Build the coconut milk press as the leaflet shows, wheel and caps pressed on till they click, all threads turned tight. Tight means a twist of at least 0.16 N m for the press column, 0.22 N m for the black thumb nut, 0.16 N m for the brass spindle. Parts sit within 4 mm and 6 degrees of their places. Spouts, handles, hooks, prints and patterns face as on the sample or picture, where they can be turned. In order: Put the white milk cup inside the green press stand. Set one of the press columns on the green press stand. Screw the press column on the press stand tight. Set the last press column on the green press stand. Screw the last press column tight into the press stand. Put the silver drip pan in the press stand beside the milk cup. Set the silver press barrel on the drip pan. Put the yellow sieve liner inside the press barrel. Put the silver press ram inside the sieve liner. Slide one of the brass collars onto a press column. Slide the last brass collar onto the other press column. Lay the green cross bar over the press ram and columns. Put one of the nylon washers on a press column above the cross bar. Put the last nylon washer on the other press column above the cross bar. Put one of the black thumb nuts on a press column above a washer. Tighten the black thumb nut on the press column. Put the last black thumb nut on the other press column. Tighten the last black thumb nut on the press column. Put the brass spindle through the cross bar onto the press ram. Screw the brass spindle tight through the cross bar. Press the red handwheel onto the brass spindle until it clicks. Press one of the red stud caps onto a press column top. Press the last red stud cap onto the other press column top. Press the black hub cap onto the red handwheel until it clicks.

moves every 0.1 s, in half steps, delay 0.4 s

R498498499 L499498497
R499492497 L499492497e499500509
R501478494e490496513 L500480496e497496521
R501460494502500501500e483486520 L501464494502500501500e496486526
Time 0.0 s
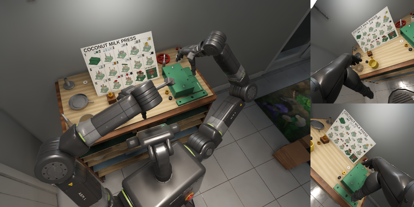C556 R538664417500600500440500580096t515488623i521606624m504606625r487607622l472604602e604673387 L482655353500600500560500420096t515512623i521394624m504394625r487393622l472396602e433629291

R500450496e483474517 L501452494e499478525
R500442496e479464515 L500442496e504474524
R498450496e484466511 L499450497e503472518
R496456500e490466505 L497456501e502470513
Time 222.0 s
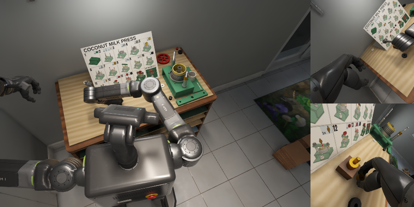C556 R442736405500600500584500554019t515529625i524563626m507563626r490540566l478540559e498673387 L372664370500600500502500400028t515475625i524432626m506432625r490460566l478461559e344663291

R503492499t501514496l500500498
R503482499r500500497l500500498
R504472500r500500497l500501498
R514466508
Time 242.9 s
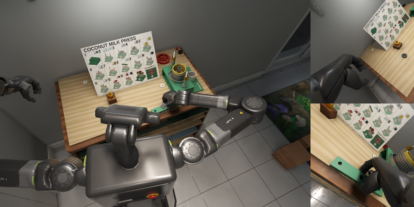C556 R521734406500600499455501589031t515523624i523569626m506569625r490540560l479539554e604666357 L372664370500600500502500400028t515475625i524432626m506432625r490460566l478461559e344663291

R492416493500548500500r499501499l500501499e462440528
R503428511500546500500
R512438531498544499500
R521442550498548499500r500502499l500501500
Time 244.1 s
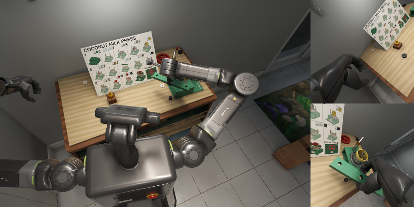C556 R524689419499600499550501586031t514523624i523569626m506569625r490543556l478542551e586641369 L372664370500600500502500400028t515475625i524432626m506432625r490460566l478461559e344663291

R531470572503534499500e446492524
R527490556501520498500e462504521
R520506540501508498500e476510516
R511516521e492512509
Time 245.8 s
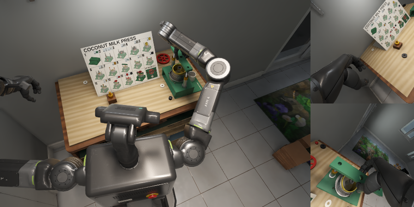C556 R538682453500600500593500537031t514523624i523569626m506569625r490543556l478542551e564637381 L372664370500600500502500400028t515475625i524432626m506432625r490460566l478461559e344663291

R501492498
hold
hold
hold
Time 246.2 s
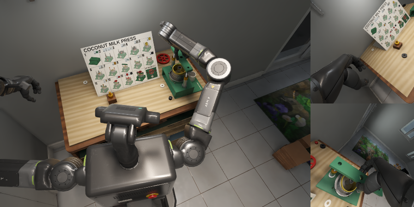C556 R538681452500600500593500537031t514523624i523569626m506569625r490543556l478542551e564637381 L372664370500600500502500400028t515475625i524432626m506432625r490460566l478461559e344663291

R501498498
R501502498
R503506499
R503506499500502500500
R502504497
R502502497
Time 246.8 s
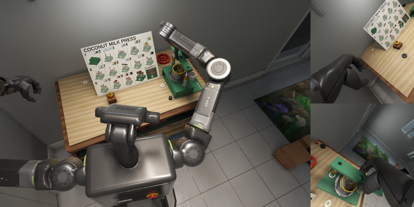C556 R538682452500600500593500537031t514523624i523569626m506569625r490543556l478542551e564637381 L372664370500600500502500400028t515475625i524432626m506432625r490460566l478461559e344663291

hold
hold
hold
hold
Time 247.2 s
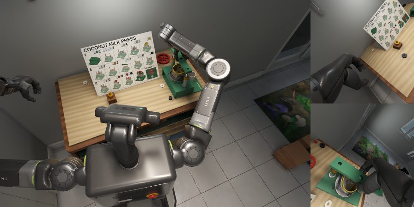C556 R538685453500600500593500536031t514523624i523569626m506569625r490543556l478542551e565638382 L372664370500600500502500400028t515475625i524432626m506432625r490460566l478461559e344663291

hold
R499502497
R499512497
R501526498
R504534498
R502530497
R502518497e499502502
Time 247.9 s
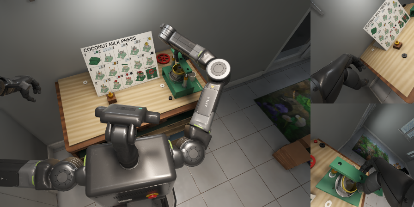C556 R538686453500600500593500536031t514523624i523569626m506569625r490543556l478542551e565639382 L372664370500600500502500400028t515475625i524432626m506432625r490460566l478461559e344663291

R499508497
R499500497
R502498497
R502498497
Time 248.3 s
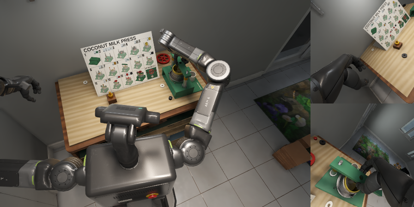C556 R538694453500600500593500536031t514523624i523569626m506569625r490543556l478542551e566642383 L372664370500600500502500400028t515475625i524432626m506432625r490460566l478461559e344663291

hold
hold
hold
hold
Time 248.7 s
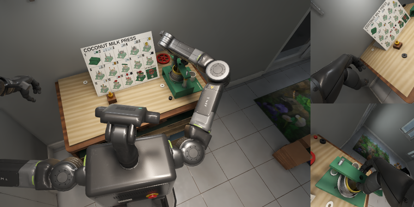C556 R538696453500600500593500536031t514523624i523569626m506569625r490543556l478542551e566642383 L372664370500600500502500400028t515475625i524432626m506432625r490460566l478461559e344663291

hold
Lt500501500i500498500
Lt500509501i499489502m499507496
Lt499522501i496476501m499521478
Lt500532499i494469498m500524461
Lt500529497i493474496m500514459
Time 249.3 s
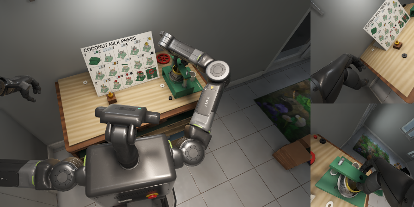C556 R538696453500600500593500536030t514523624i523569626m506569625r490543556l478542551e566642383 L372664370500600500502500400028t515475625i524432626m506432625r490460566l478461559e344663291

Li498485497m500505473
Li497494498m501500487
Lm501501495
Rt501526492
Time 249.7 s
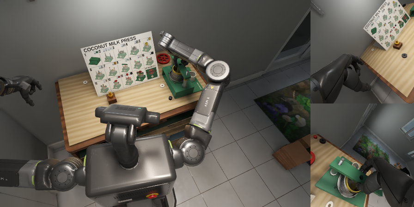C556 R538696453500600500593500536030t514523624i523569626m506569625r490543556l478542551e566642383 L372664370500600500502500400061t515504625i518400625m505456588r490460566l478461559e344663291

Lm500500499
hold
R501498498t502523493i499487496m500489496 Lt500496501i500504501
Rt501511498i500494499m500495499 L502502504t500488502i500514502
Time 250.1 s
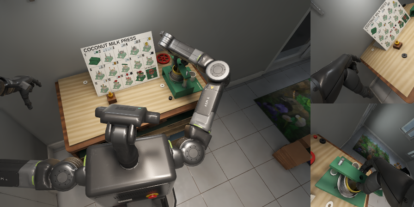C556 R538696453500600500593500536030t514523624i523569626m506569625r490543556l478542551e566642383 L372664370500600500502500400071t515512623i515395623m506457575r490460566l478461559e344663291

R501496498t501500500i500501500m500501500 L504510512t500485501i500518497
Rt500499500 L508524530t500486496i500516493
Rt500499500i499502500m500502500 L510536550t500489491i500512485
Rt500498500i500502500m500502500 L510548564501498498500t501488484i501511486
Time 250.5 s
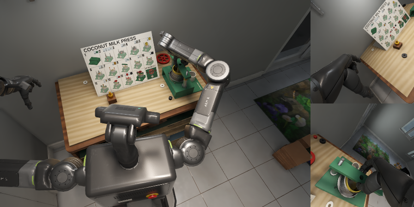C556 R538696453500600500593500536031t514523624i523569626m506569625r490543556l478542551e566642383 L372664370500600500502500400069t515510623i515397624m506456575r490460566l478461559e344663291

Rt500496500i500504500m500504500 L514558574t501491486i501510490
R501490498t500495500i500505500m500504500r500498504l501498502 L515562579502500497500t501490490i501503496
R504480498t501497500r500499504l501498505 L516562582500500496500t500495496i500503499
R504460498t501499500r500498507l500499504 L516562582500498496500i500501500e508502554
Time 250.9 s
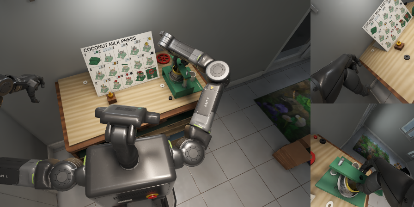C556 R538696453500600500593500536036t514521625i523571626m506572626r490543556l478542551e566642383 L374672381501600500502500400037t515490616i515421611m506456575r490460566l478461559e344663296

R502442497l500499503 L515560579502498497500e510498553
R500438496r500500504 L515560579502498497500e512506558
R503448490500498500500t500501500r500500502l500500502 L513560580502498497500t500499500i500501500e515512560
R509460477500488500500r500500502l500500502 L514562581502498497500t501496499i501504499m500500498r500500499l501500499
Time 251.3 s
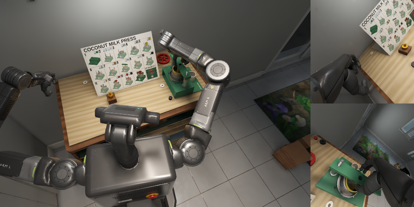C556 R538692453500600500593500536044t515517625i523576626m506576626r490541560l479540555e565641382 L377686399504600499503499400025t516481606i516426607m506456575r490460566l478461559e345664307

R515466460500474500500r500500502 L516560582502498497500t500501500i500500501m500500499l501500500
R522472448500456500500r500500502l501500502 L517560580502498497500t501500500i500499500m500501500r500500501
R522474443500442500500 L515560579502498497500m500500501r500500501
R521476442500434500500e585508439 L514562581502498497500t500499500i500499500
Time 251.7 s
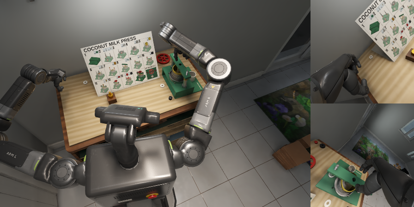C556 R538681451500600500593500538044t515517625i523576626m506576626r490541564l478539557e565637381 L380698414507600499504499400024t516481606i517427607m506456574r490460566l478460559e347665317

R520478444500432500500l500500501e582518437 L513562580504498498500
R520478444498432499500e577530439 L511564574504500498500
R521478442498432499500e571540440 L510568569
R518476443499432502500e564546443 L509562555501498498500
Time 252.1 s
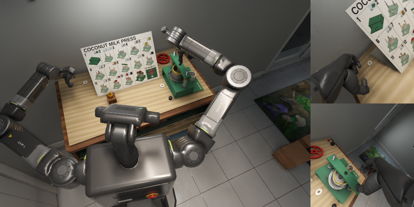C556 R543675439500600501569499573043t515518625i523576626m506576626r490541566l479539559e584636368 L384714434510599499505499400023t517480606i517427607m506457574r490460566l479461559e355671335

R519476441499432502500e556548445 L508556537
R519478441500432500500 L502544520
R520478440500430500500 L499532506
R519476437500440500500 L497514501
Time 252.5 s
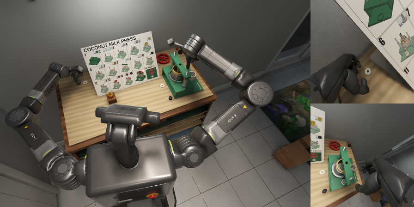C556 R546671429501600500531500595043t515518625i523576626m506576626r490541566l479539560e596642358 L386727448512599500505499400023t517479606i517426608m506456574r490460566l479461559e363676345

R519474437500454500500 L498504499
R516478446498472499500
R510486464
R504492481498498499500
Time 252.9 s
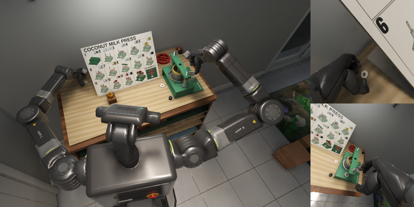C556 R550667416500600501481499598043t515518625i523576626m506576626r490541566l479539560e607653346 L387736452512599500505499400023t517479606i517426608m506456574r490460566l479461559e368681350

R501496491
hold
hold
hold
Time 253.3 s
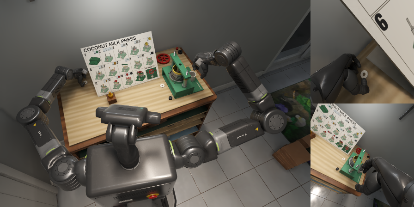C556 R554663407500600500464500593043t515518625i523576626m506576626r490541566l479539560e611658341 L387737452512599500505500400023t517479606i517426608m506456574r490460566l479461559e368682350

hold
hold
R497498498 L499496495
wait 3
L499506497
L499516497
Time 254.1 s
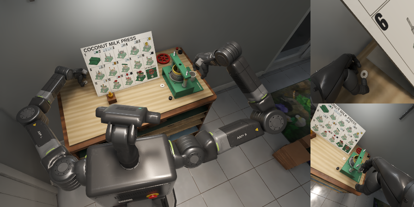C556 R553663406500600500464500593043t515518625i523576626m506576626r490541566l479539560e611658341 L387737452512599500505500400023t517479606i517426608m506456574r490460566l479461559e368682350

L499520497
L499518497503500499500
L499510497
hold
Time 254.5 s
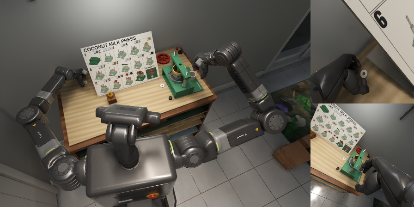C556 R553663406500600500464500593043t515518625i523576626m506576626r490541566l479539560e611658341 L387738451512599500505500400023t517479606i517426608m506456574r490460566l479461559e368682350

hold
Lt500501500
hold
hold
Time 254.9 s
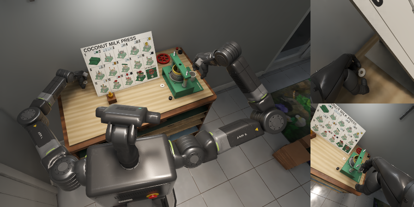C556 R553663406500600500464500593043t515518625i523576626m506576626r490541566l479539560e611658341 L387741451512599501505501400023t517479606i517426608m506456574r490460566l479461559e368684350

L498502499t500495500i500505500
L499504502t500496500
Li500505500
Lt501497500i501505500
Li501505500
Lt501497501
Lt500497501i500505501
Lt500496501
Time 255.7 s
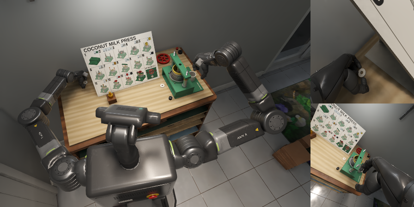C556 R553663406500600500464500593043t515518625i523576626m506576626r490541566l479539560e611658341 L387741452512599501506501400018t517477606i517431607m506456574r490460566l479461559e368684350

Lt500501500i500501500
Lt500498499i500502498m500500499r500500499
L498502499t500496498i501504497m500500497r500500497l500500498
L498498499t500494498i501505497
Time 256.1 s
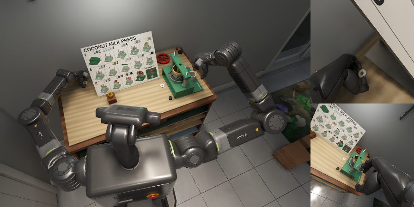C556 R553663406500600500464500593043t515518625i523576626m506576626r490541566l479539560e611658341 L387741452512599501506501400014t517475606i518436608m506456574r490460566l479461559e368684350

L498486499m500500497r500500497l500500497e499486502
L499472497t500495498i501507497m500500497r500500497
L498446487m500500497r500500497l501499498
L497428475500502500500m500500497r500500497l501499498
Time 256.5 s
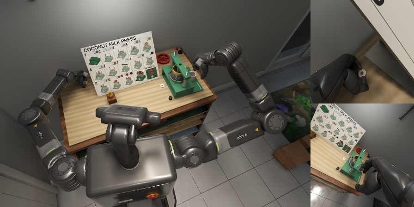C556 R553663406500600500464500593043t515518625i523576626m506576626r490541566l479539560e611658341 L387741452512599501505501400012t517473606i518436607m506456572r490460564l479460558e368684350

L494408464
L495398457500504500500m500500497r500499497l500500498
L495392457500506500500e473452467
L496392460498506499500m500500497r500499498l500500498e480452472
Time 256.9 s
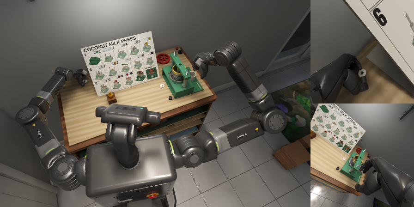C556 R553663407500600500464500593043t515518625i523576626m506576626r490541566l479539560e611658341 L387733450512599501505501400012t517473607i518436607m506456569r490460561l479460555e365679348

L495392466498506499500e487456478
L497388475498508499500i501507498m500499498r499499498l500499498e498458492
L497390482498508499500e504456500
L500396488500508500500
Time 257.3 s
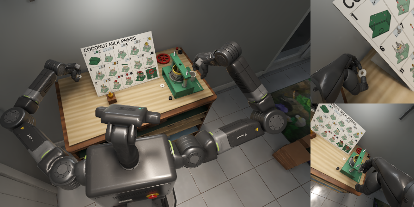C556 R553663406500600500464500593043t515518625i523576626m506576626r490541566l479539560e611658341 L386715443512599502503501400012t517472607i518436607m506456566r490460558l479460553e360671342

L504412493m500499499r500498499
L511426497500504500500
L520448498
L530464497500504500500
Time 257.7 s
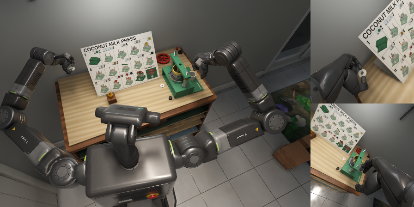C556 R553663406500600500464500593043t515518625i523576626m506576626r490541566l479539560e611659341 L385689437512599500497500400012t517472607i518436608m506455563r490459556l478459551e359660340

L543480495500504500500
L551496493500504500500
L560514494500504500500e507498509
L569528495498504499500e506500506
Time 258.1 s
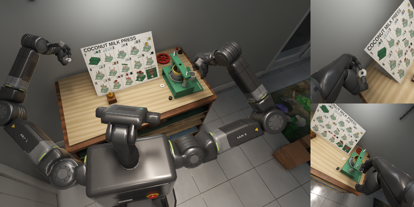C556 R553663406500600500464500593043t515518625i523576626m506576626r490541566l479539560e610658341 L388674436512599500494500400012t517472607i518436608m506455563r490457556l478459551e363655342

L580540492500506500500
L588550490500506500500
L592556490500506500500
L593556493500506500500
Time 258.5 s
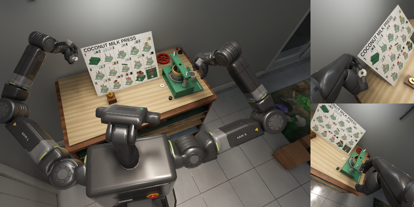C556 R553663406500600500464500593043t515518625i523576626m506576626r490541566l479539560e611659341 L398674436512599499491500400012t517472607i518436608m506455563r490457556l478459551e364654343

L594558491500508500500
L592556490501508498500e526514530
L592556490e531510530
L590554491500504500500
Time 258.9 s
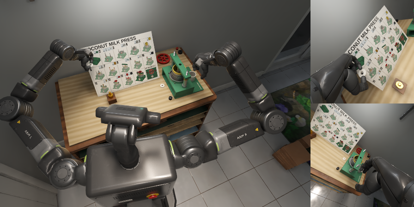C556 R553663406500600500464500593043t515518625i523576626m506576626r490541566l479539560e611658341 L417685434512599498487500401012t517472607i518436608m506455563r490457556l478459551e366657347

L585550490
L571546491
R497496498 L550530495
L531518495
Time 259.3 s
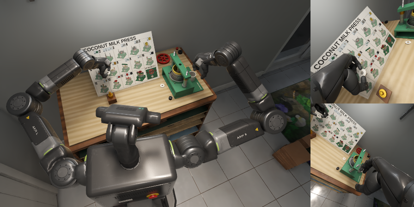C556 R553663406500600500464500593043t515518625i523576626m506576626r490541566l479539560e611658340 L440699432512599498482500402012t517472607i518436608m506455563r490457556l478459551e374661355

L512506496
hold
hold
L498498499
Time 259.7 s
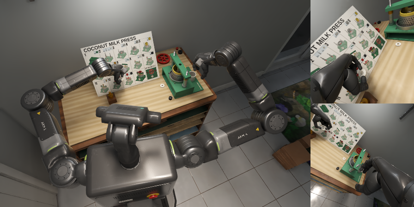C556 R553663407500600500464500593043t515518625i523576626m506576626r490541566l479539560e611658341 L454708431511599497481500402012t517472607i518436608m506455563r490457556l478459551e381664360

hold
B500496503
B500488507
B500480513
B500472518
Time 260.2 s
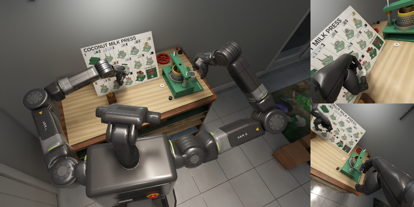C556 R553663406500600500464500593043t515518625i523576626m506576626r490541566l479539560e611658341 L456709431511599498481500402012t517472607i518436608m506455563r490457556l478459551e381664361

B500465523
B500458527
B500452530
B501448534
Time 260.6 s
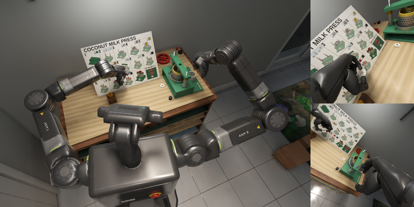C556 R555663409500600500461500592043t515518625i523576626m506576626r490541566l479539560e617658347 L457709431512599498484500401012t517472607i518436608m506455563r490457556l478459551e386664359

B501444536
B501442537
B501440538
B501440540
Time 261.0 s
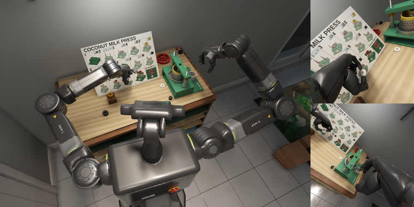C556 R565663419500600500454500589043t515518625i523576626m506576626r490541566l479539560e631658363 L465709432512599499492500400012t517472607i518436608m506455563r490457556l478459551e401664354

B501441539
B501443537
B501447534
B501452531
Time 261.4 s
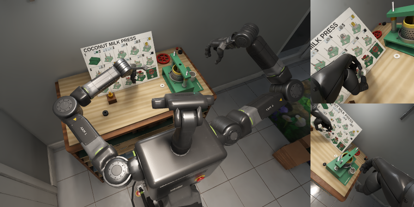C556 R575663434500600500444500583043t515518625i523576626m506576626r490541566l479539560e648658386 L475709436512599500504500400012t517472607i518436608m506455563r490457556l478459551e420664351

B501457528
B500463524
B500470519
B500477514
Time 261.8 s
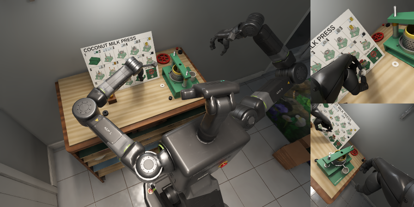C556 R584663450500600500435500576043t515518625i523576626m506576626r490541566l479539560e660658409 L483709440511599501515500401012t517472607i518436608m506455563r490457556l478459551e437664349

B500486509
hold
hold
hold
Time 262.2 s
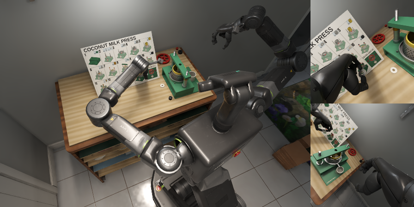C556 R588663460500600500430500572043t515518625i523576626m506576626r490541566l479539560e666657422 L488709443511599502521500402012t517472607i518436608m506455563r490457556l478459551e447664349

hold
hold
hold
hold
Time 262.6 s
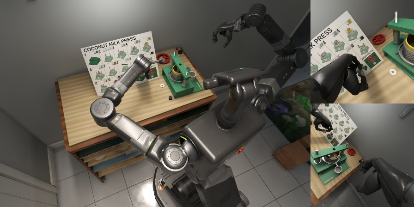C556 R588663461500600500429500571043t515518625i523576626m506576626r490541566l479539560e667657424 L489709444511599502522500403012t517472607i518436608m506455563r490457556l478459551e448664349

hold
hold
L499488497
R501498498 L503476499
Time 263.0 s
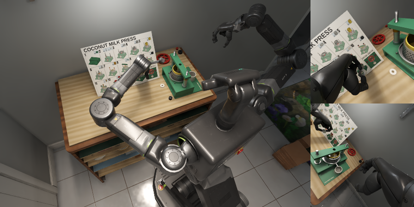C556 R588663461500600500430500571043t515518625i523576626m506576626r490541566l479539560e667658424 L489709444511599502522500402012t517472607i518436608m506455563r490457556l478459551e449664349

L511466504
L521460512
L533458522
L549458532
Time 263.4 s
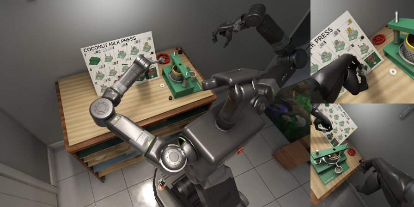C556 R588663461500600500429500571043t515518625i523576626m506576626r490541566l479539560e667658424 L489708444512599502522500403012t517472607i518436608m506455563r490457556l478459551e449664349

L563458543
L571460549e563472559
L576464552e572470559
L580466553
